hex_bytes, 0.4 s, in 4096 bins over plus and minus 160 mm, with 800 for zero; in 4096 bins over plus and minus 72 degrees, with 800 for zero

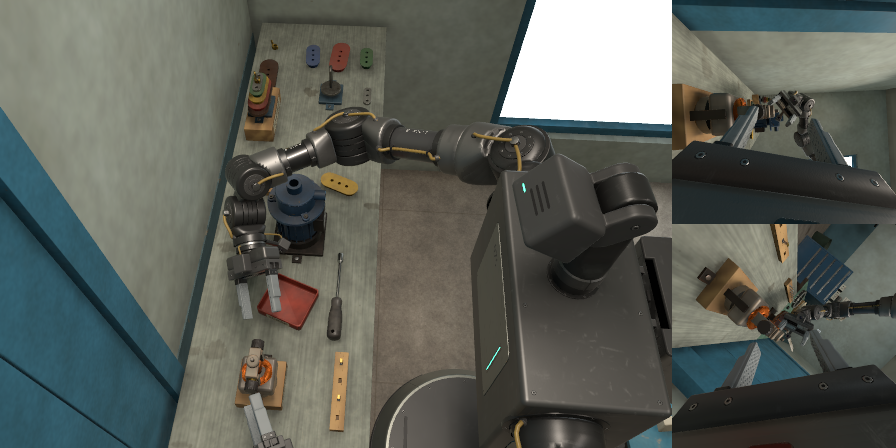R -168 1081 496, 18 36 -92, 80 -59 -7, 70. L -171 1090 304, -36 -12 93, 26 -96 -2, 70. Base. Camera 1265, -1 84 55, 100 1 0

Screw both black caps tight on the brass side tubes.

6C69C67727F47FD7FA5DD85BA778118008008005D3800800800
